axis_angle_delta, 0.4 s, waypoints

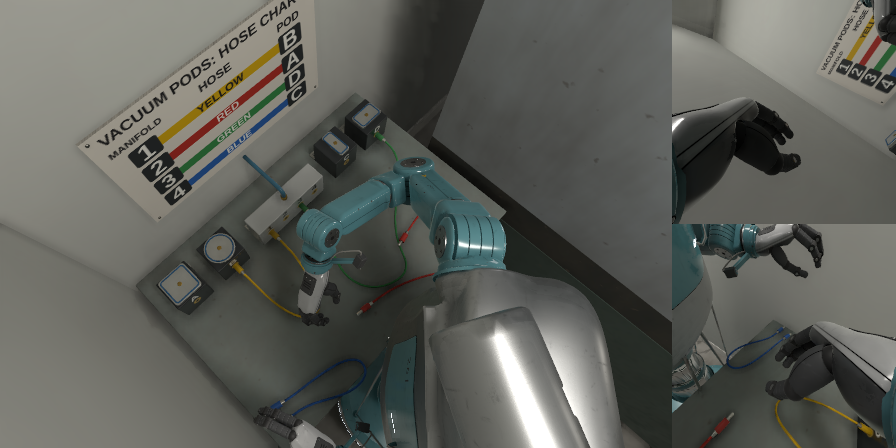R 269 -173 195, -35 13 -93, 56 82 -10, 33, tips 15 22 124, 24 69 126, 6 70 125. L 374 55 270, 89 -25 -39, -31 32 -89, 25, tips 15 -26 124, 24 -67 126, 6 -67 125. Base. Camera 251 -6 1181, 1 -35 -94, -100 -4 1

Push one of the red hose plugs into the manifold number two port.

right position: -3.3 -10.8 1.4; rotation: -0.22 -0.25 0.94 32.2; gripper: 2.2; thumb: 0.0 0.9 -0.1; index: 0.0 -0.6 -0.1; middle: 0.0 -0.5 -0.1
left thumb: 0.0 0.0 0.0; index: 0.0 0.0 0.0; middle: 0.0 -0.1 0.0
base: 0.0 0.0 0.0
